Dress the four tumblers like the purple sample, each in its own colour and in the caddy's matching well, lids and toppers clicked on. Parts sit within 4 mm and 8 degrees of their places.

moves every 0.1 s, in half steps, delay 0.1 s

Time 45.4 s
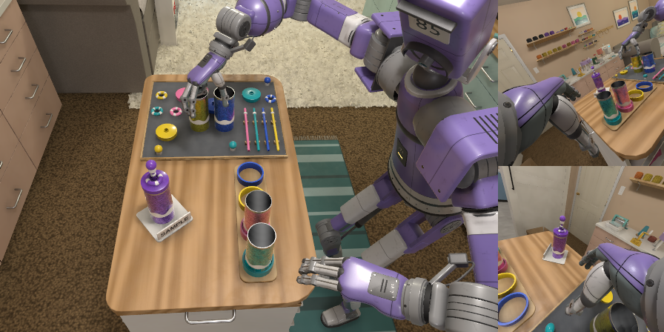C550 R475668448509597477414496449085t515497624i524596626m506597625r490540566e544632524 L542658319471591531589537472096t515512623i521394624m504394625r487393622e625677304

R465500595530488513500e512494508
R471504579525490510500
R479498556518492510500
R488502533511496505500
R495502514
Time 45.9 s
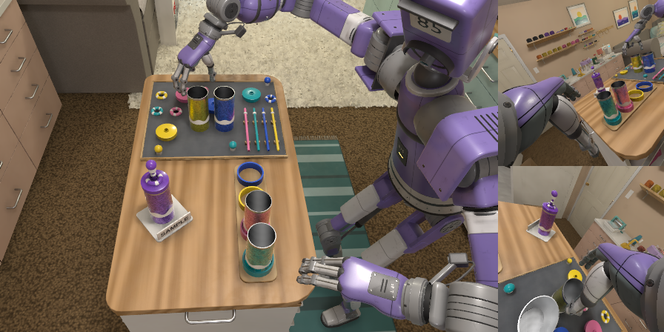C550 R468668468500600499420499440085t515497624i524596626m506597625r490540566e547631526 L542658319471591531589537472096t515512623i521394624m504394625r487393622e625677305

hold
hold
hold
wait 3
R499520497t500505500i500496500m500495500
R499540497
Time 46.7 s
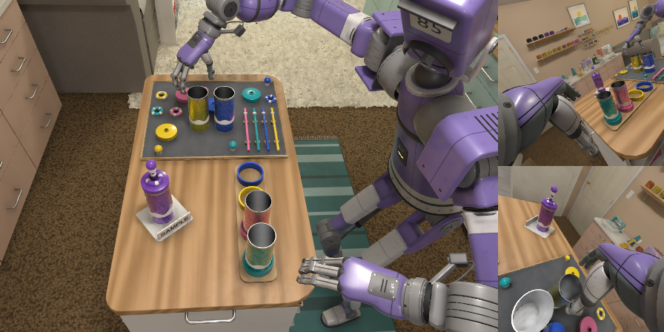C550 R467669469500600500420500440083t515498624i524595626m506596625r490540566e547632526 L542658319471591531589537472096t515512623i521394624m504394625r487393622e625677305

R501552498t500505500m500495500
R500552500t500505500i500497500m500495500
R500546500t500505500i500497500m500495500
R500538500t500505500i500497500m500495500
R500522500t500504500i500497500m500495500
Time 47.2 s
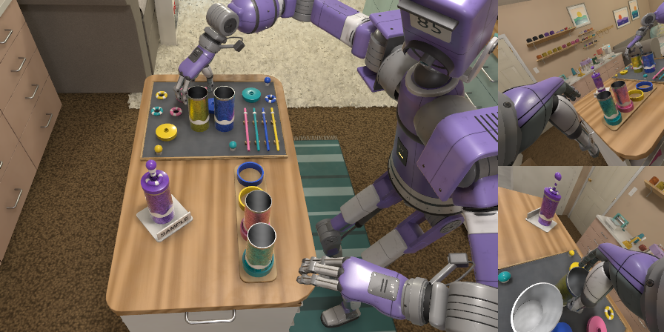C550 R467681469500600500420500440069t515506624i524590626m506588625r490540566e547635526 L542658319471591531589537472096t515512623i521394624m504394625r487393622e625677305

Rt500504500i500497500m500495500
R500500500t500504500i500497500m500495500
Rt500499500i500496500m500495500
Rm501495500
Ri500496500m501500500
